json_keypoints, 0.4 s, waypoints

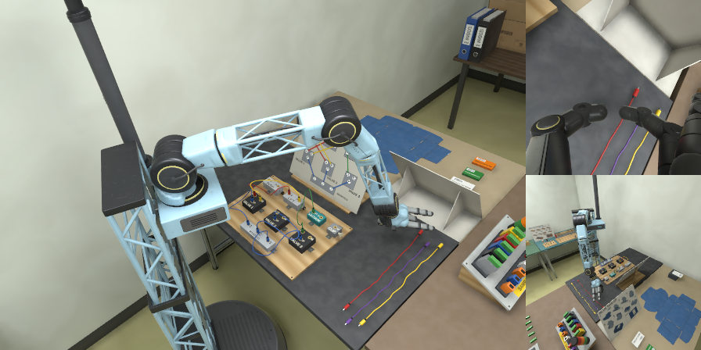R 874 -61 93, 48 23 -85, 78 -55 29, 17, tips 0 -21 158, 30 125 157, 0 19 160, -30 125 157. Camera 100 -960 1393, 17 74 -66, 94 -32 -11
{"arm": {"points": [817.0, -87.8, 194.7, 859.7, -50.5, 87.3, 888.7, -71.0, 98.2], "thumb": [0.0, -21.5, 158.0], "index": [30.3, 124.7, 157.0], "middle": [0.0, 19.0, 160.2], "ring": [-30.3, 124.9, 156.8]}}

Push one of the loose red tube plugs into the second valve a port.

{"arm": {"points": [860.8, -123.1, 132.0, 932.9, -74.7, 47.2, 952.0, -105.6, 53.8], "thumb": [0.0, -21.4, 158.1], "index": [30.3, 124.3, 157.1], "middle": [0.0, 19.6, 159.9], "ring": [-30.3, 125.0, 156.7]}}
